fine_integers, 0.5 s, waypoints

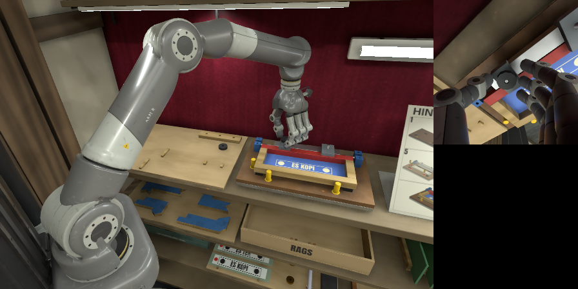R 715 102 99, 0 -5 -100, -4 -100 5, 44, tips 0 -34 176, 30 32 178, 0 33 178, -30 32 178. Camera 116 -448 582, 42 73 -54, 85 -52 -5
71456,10168,9903,30934,-589,0,4361,0,-3418,17562,3034,3225,17795,0,3273,17762,-3034,3204,17774

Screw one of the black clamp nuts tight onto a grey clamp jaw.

71523,9915,10120,30448,5533,141,4427,0,-3515,17536,3034,3198,17769,0,3293,17755,-3034,3283,17749
